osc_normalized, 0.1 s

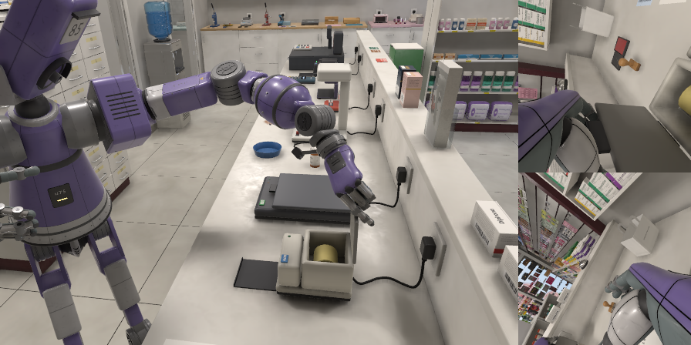R 429 -61 361, 20 97 -15, 95 -23 -21, 96, tips 15 -12 123, 21 106 124, 4 106 125, -13 107 122. L 645 505 210, 46 47 -76, -71 71 0, 46, tips 15 -5 124, 15 -88 125, 6 -43 74, -10 -41 66. Camera 1063 -52 649, -73 50 -46, 58 81 -4

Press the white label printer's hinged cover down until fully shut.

[0.000, 0.000, 0.000, 0.000, 0.000, 0.000, -1.00, 0.000, 0.000, 0.000, 0.000, 0.000, 0.000, 0.000, 0.000, 0.000, 0.000, 0.000, 0.000, -0.074, -0.067, -0.011, -0.023, 0.039, -0.001, 0.05, 0.000, 0.000, 0.000, 0.000, 0.000, 0.000, 0.000, 0.000, 0.000, 0.000, 0.000, 0.000]
